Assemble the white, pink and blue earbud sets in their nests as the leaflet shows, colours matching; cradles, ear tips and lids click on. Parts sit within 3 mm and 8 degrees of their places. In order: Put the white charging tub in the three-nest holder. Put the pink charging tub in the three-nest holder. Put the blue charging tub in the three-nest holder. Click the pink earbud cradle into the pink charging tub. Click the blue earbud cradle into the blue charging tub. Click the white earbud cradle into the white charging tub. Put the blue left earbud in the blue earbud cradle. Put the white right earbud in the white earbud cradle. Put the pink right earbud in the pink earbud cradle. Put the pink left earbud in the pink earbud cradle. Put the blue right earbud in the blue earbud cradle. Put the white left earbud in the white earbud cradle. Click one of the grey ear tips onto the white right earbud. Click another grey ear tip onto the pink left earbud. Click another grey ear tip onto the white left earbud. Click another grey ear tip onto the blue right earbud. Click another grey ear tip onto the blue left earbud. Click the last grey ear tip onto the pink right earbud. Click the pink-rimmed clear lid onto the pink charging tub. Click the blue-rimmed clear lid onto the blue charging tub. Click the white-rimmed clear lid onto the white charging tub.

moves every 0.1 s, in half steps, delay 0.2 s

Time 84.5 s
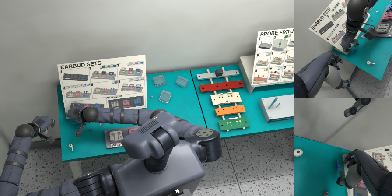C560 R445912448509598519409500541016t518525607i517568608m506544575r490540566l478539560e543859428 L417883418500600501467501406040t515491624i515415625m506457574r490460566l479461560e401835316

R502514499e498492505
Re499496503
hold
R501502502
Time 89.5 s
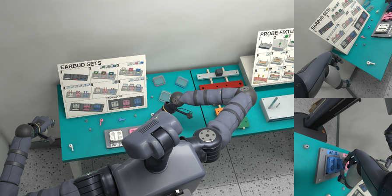C560 R538905440463590522458504409006t518531607i518560607m506544571r490541563l479540557e631822439 L417883418501600501467501406040t515491624i515415625m506457574r490460566l479461560e401835316

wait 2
R499508498502498499500
R499514498503496501500
R499514498
R500510500500496500500
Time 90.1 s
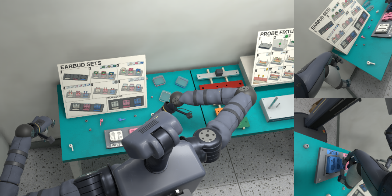C560 R538906439463590522459505409006t518531607i518560607m506544571r490541563l479540557e631823439 L417883418500600501467501406040t515491624i515415625m506457574r490460566l479461560e401835316

R500504500500486500500
R500502500501478497500
R499504498501486490500
R497504499501500481500
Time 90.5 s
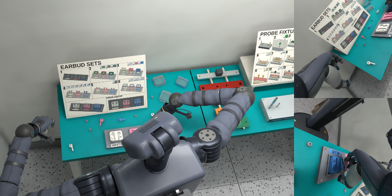C560 R538908439461590520464505407006t518531607i518560607m506544571r490541563l479540557e630824440 L417883418500600501467501406040t515491624i515415625m506457574r490460566l479461560e401835316

R497504499495508475500e468488525
R497502499491510475500
R498504501486506483500
R499504503482502492500
